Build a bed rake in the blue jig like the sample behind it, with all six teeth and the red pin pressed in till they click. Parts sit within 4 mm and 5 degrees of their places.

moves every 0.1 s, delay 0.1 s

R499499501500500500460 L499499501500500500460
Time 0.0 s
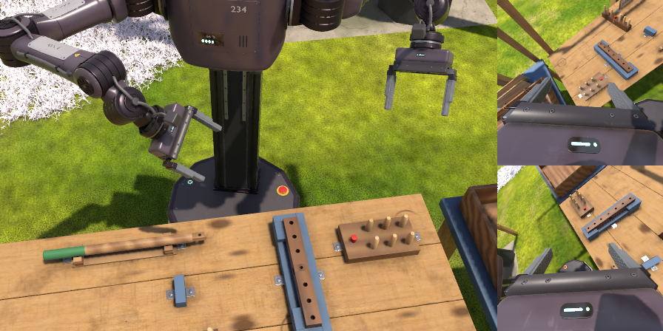C553 R478738434574567499472529409110e371704486 L586717446488567427418535545110e604705563

R497502501499499500460 L498499500500499501460
R493507500497498501460 L496498499501496502460
R486514498493496503500 L492497495502493503500
R479522497490494504460 L487497491503489505460
R474527496488492505460 L483497487504487507460e512476475
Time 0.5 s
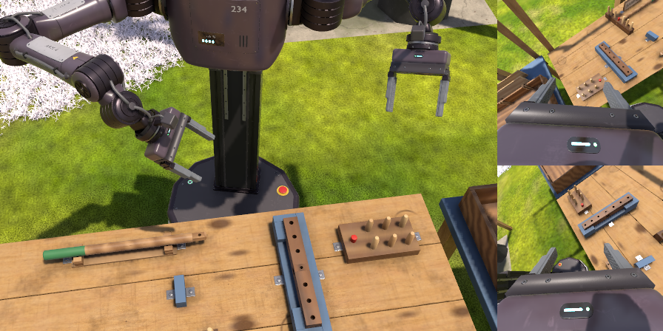C553 R474742433572569497475521406084e370704487 L584716444491568427413530539086e606703560

R472530495487491506460 L480498484505486507460e511465472
R472530495487491506500 L479500483505485507464e510464466
R472530495487492506500 L479500484504485508500e508470462
R473529495487492505500 L480501485504485508500e506474459
R474528496487491505500 L482503486504486507500e505480455
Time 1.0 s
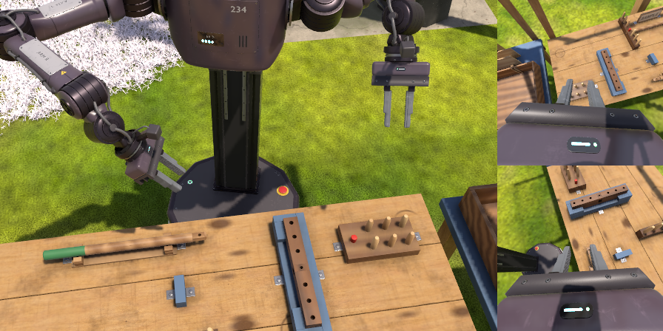C553 R459759430565575491491496401037e366706494 L574716435500574433402514515028e612687543

R474528496487491506500 L484512488504488507500e503486462
R475527495488492506500 L487525490503490506500e497483477
R478523496489493505500 L490537494502493504500e496486486
R482519497491494504500 L494546498501496502500e500499487
R486515498493496503500 L496549499500497501500
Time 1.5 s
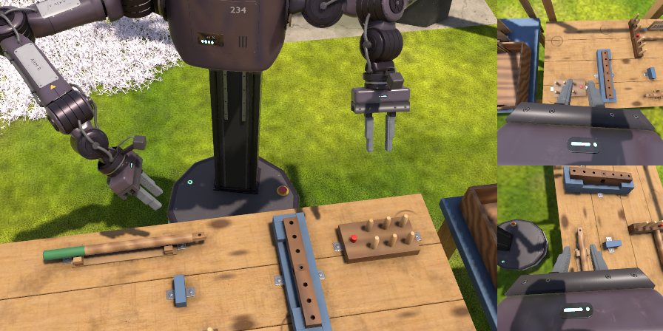C553 R445774427560578483508473404037e362708500 L566730428505578438400504496028e612678527

R490511499495497502500 L498550499500498501500
R493507499496498502500 L498551499500498501500
R496504500497498501500 L498550499501498501500
R498502501 L497549500501498501500
R498501501 L497547500500498501500
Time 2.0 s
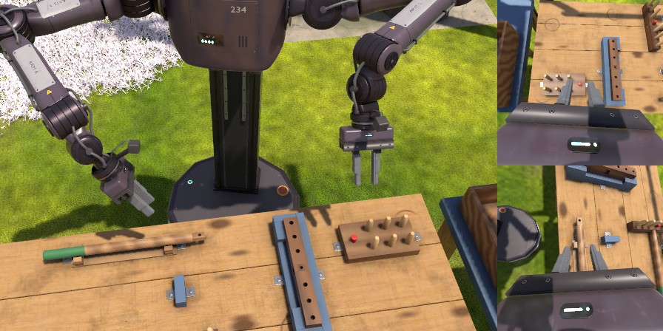C553 R441779426558579480513466407037e361709503 L565756427506579439400502492028e614685519

R499500501 L498542500500498501500
L499534500500498501500
L498526501500499501500
L499519501
L500513501
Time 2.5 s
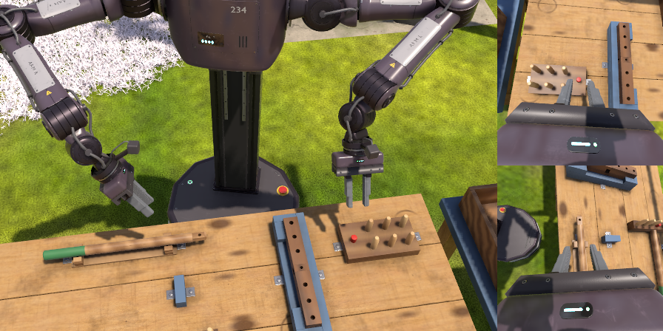C553 R441779426558579480513466407037e361710503 L563779427507580440401500489028e616695512

L500508501
L499504501
L499501501
L500500501
hold
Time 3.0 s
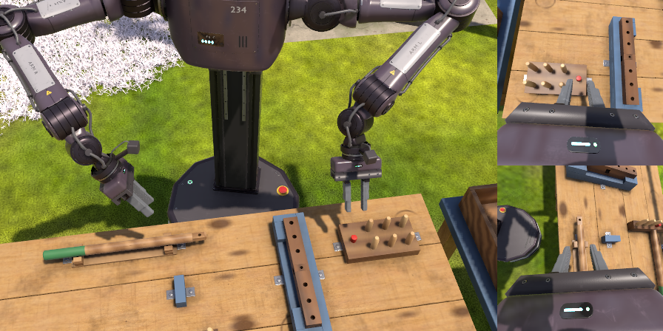C553 R441779426558579480513466407037e361710503 L563782426507580440401500489028e616697511

hold
hold
hold
L500499502
R500499502 L500498502
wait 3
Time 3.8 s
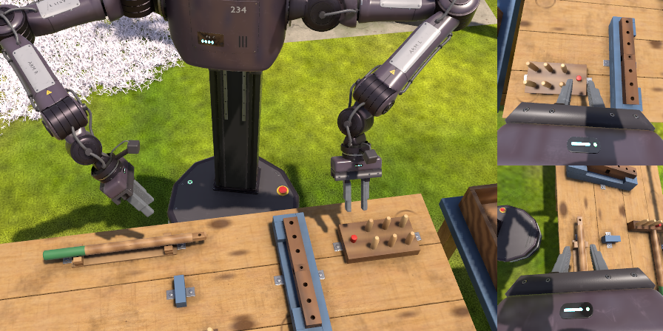C553 R441779426558579480513466407037e361710503 L563782427507580440401500489028e616696511

R496505499
R492512496 L500500501
R487523491 L500505499
R482532486 L501513495
R481537484 L502524489
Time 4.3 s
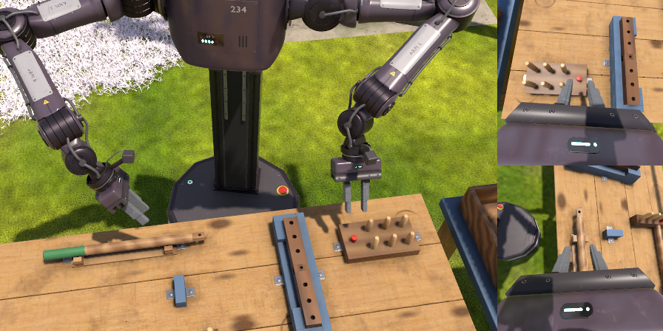C553 R436787423558579480514466407037e362711502 L564784426507580440401500489028e616697511

R482537485 L502533485
R488531488 L502534485
R495523492 L502529488
R499515496 L502521493
R500510498 L501512496
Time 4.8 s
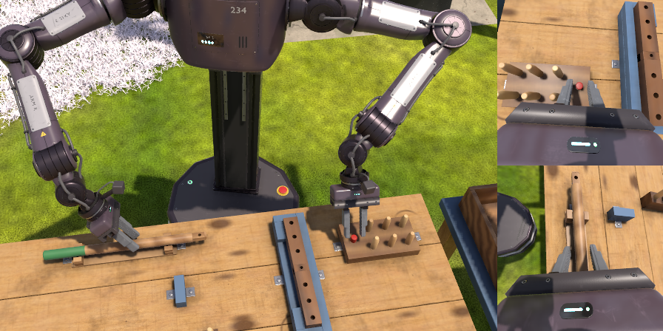C553 R430804415558579480514466407037e366717496 L565801418507580440401500489028e615713507

R500505499 L500506499
R500501500 L500502500
L500500500
hold
hold
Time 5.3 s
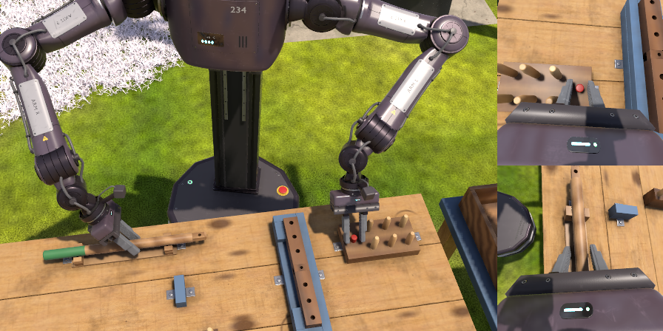C553 R430806415558579480514466407037e367719494 L565803417507580440401500489028e614717507

R500499501499500500463 L500499501500500500472
hold
R499500501
hold
hold
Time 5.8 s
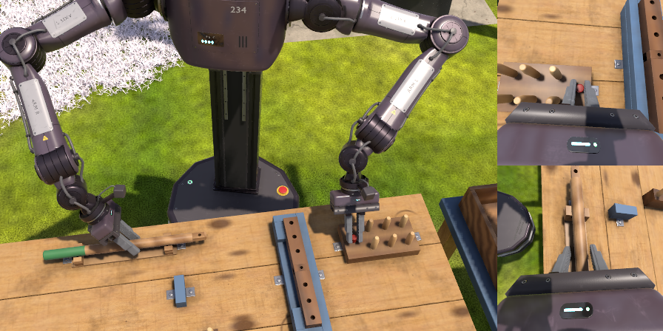C553 R430806415558579479514465407037e367719495 L565803417507580440401500489014e614717507

hold
hold
R500499501
hold
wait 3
R500492503 L500492502
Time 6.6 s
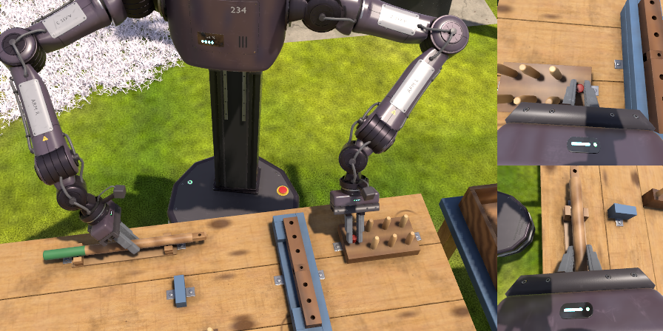C553 R430806414558578479513465407023e367719495 L565803417507580440401500489014e614717507

R502483501 L500482501
R510474495501500501500 L498468500
R522473488 L494458496
R533483480501500500500 L484462487
R540497476502500500500 L475472479
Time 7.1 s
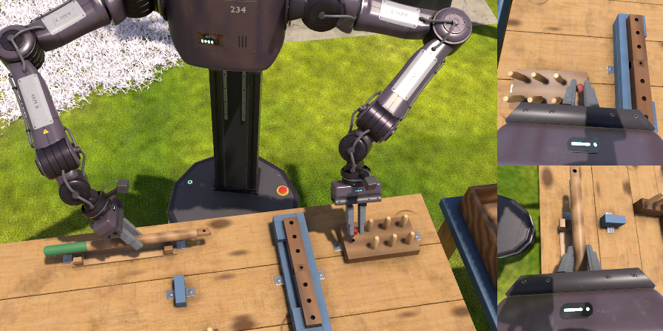C553 R435797412558579480514466407023e368716492 L564790416507580440401500489014e615712507

R543503474502500500500 L473483477
R542503475501500500500 L476491480
R539501479501500500500 L481495487
R535500482 L486496492
R530501484501500501500 L491497496
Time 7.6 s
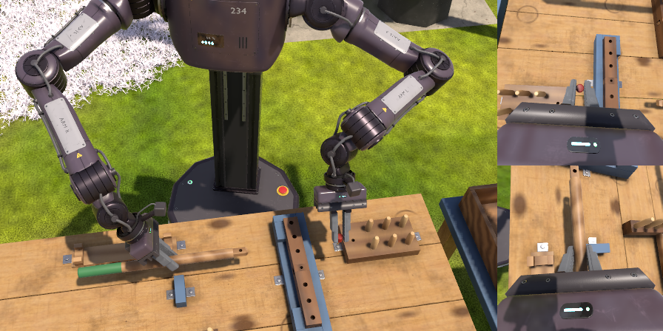C553 R458798398558580483514470406023e385719475 L551782405507580440401500489014e606732493

R527502486 L494498498
R524502488501501500500 L496499498
R520503491
R517505495500500500500
R514505498
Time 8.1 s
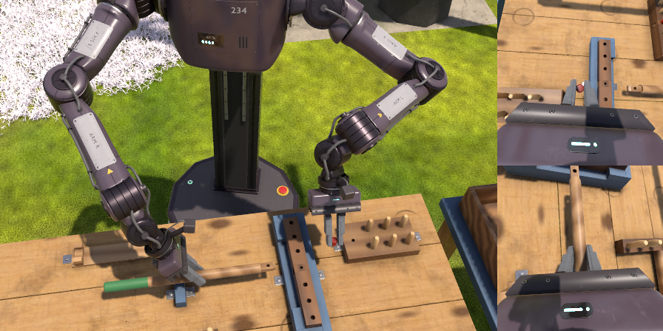C553 R473799390557581485513472405023e400720466 L548781403507580440401500489014e603735490

R511505500
R509505501
R507504501
R505503502
R503502502
